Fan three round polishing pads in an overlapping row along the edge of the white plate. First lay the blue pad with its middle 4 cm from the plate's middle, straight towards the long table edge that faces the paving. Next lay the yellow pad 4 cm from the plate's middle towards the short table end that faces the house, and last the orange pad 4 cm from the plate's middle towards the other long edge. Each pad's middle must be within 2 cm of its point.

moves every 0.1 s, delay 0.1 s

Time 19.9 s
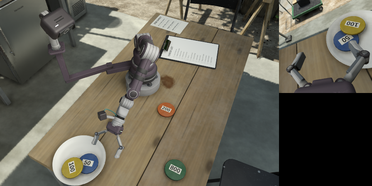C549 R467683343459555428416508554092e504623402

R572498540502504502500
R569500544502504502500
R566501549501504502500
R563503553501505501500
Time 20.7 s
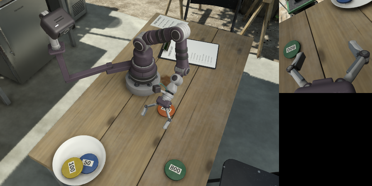C549 R510684375451557434421504561092e531616422

R538514569502506502500
R531517565502506501500
R522519552e515518518
R513518537502504501500e511517508
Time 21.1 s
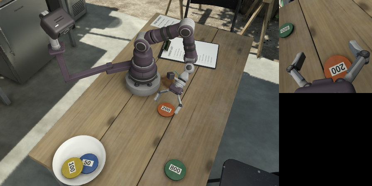C549 R522688396447557437424501566092e538619434

R506512520e506513500
hold
hold
R500501501
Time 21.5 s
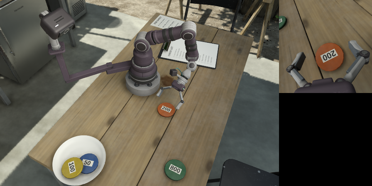C549 R524692403444557440426499567092e541623436

hold
R500501500
R500509500
R501520500
R501526500
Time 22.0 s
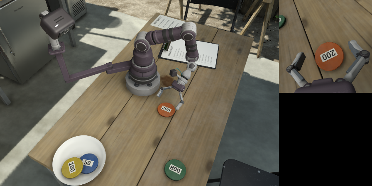C549 R524693403444557440426499568092e541624436

R500527500
R500521500
R500515500500499499460
R500509500500500499460
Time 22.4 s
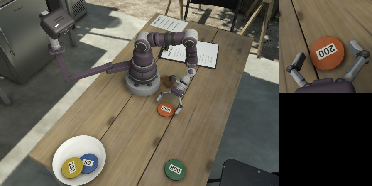C549 R525702403444557440426499568092e544632436

R500505500500500500460
R500503500500500500460
R500501500500500500460
R500501500500500500490
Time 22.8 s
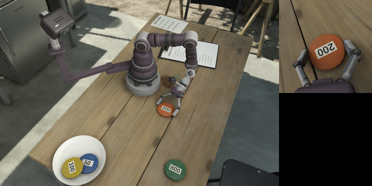C549 R525703403444557440426500568076e544634436

R500501500500500500490
R500498500500500500490
R500494500500500500490
R499484499500500500490
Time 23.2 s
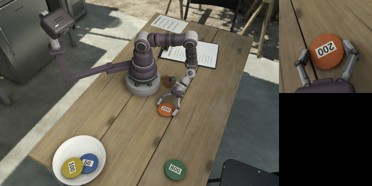C549 R525703403445557440426500568072e544634436

R500474500
R500475500
R500484500
hold
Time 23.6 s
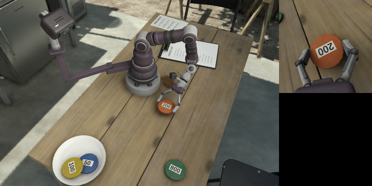C549 R525696403445558440426500568071e543628436

hold
hold
R496492495500501500500
R491484488499502499500
R479477473499505498500
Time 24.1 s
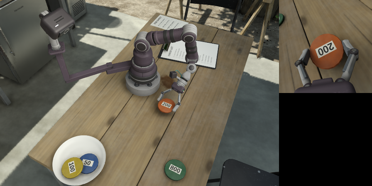C549 R524695403444557440426500568071e542626436

R467475460498507498500
R454478450498510498500
R447481447497510498500
R441486446497511497500
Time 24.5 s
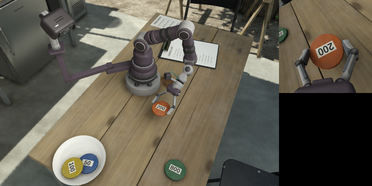C549 R516687392442558443431502573071e536618429

R438488448497510497500
R435491450497510498500
R433493453496510498500
R431496456496510498500
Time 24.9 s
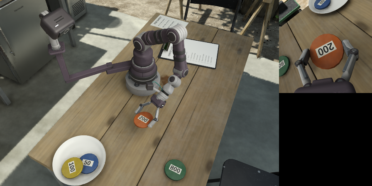C549 R496683375437559449441506580071e526615418

R429497459496509498500
R427500463497509499500
R425501466497509499500
R424505470497509499500
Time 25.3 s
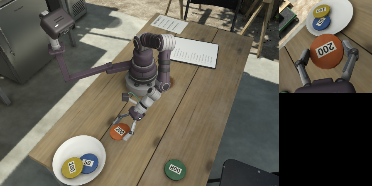C549 R474683361433559454451511586071e516618408

R423508473497508498500
R423513477497508499500
R425518481497508499500
R437524486497507499500
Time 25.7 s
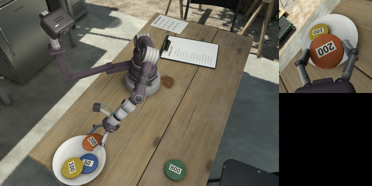C549 R449685351430559460460514591071e502626400

R451528491498505499500
R470527495
R484524498
R495518499
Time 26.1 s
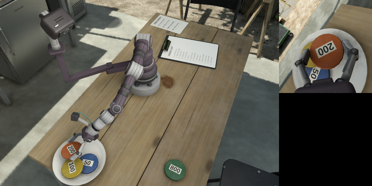C549 R431693347428558463466517593071e489641398

R499513500500500500516
R500508500
hold
R500502500
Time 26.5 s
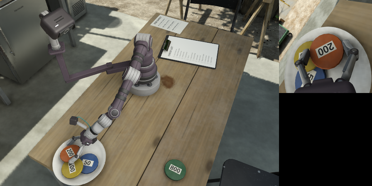C549 R430698347428558463467517593073e487647398

hold
hold
hold
hold
hold
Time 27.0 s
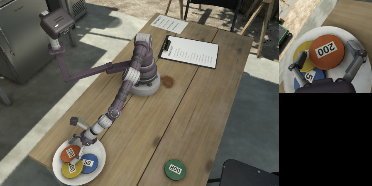C549 R430698347428558463467517593087e487647399

R501487501500500500505
R502472503501500501500
R507451510506500502500
R512439517510500503500e520439505
R515441522512500504500e521443510
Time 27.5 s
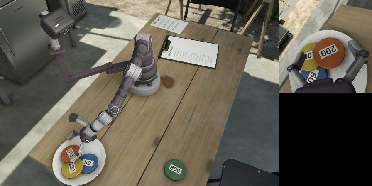C549 R430691348427558464466515593092e489640398

R515453522512500504500
R511472516509500503500
hold
hold
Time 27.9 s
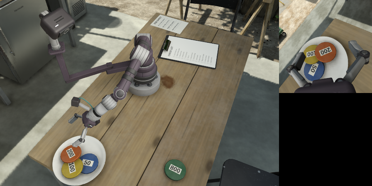C549 R435674355425559471466502594092e496624401

hold
hold
hold
hold
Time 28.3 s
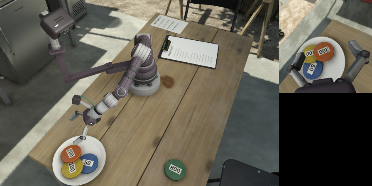C549 R435673355424559472466500594092e496623401

hold
hold
hold
hold
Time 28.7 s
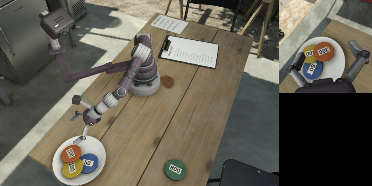C549 R435673355424559473466500594092e496623401

hold
hold
hold
hold
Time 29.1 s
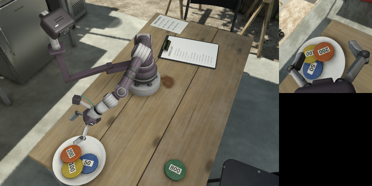C549 R435673355424559473466500594092e496623401

done
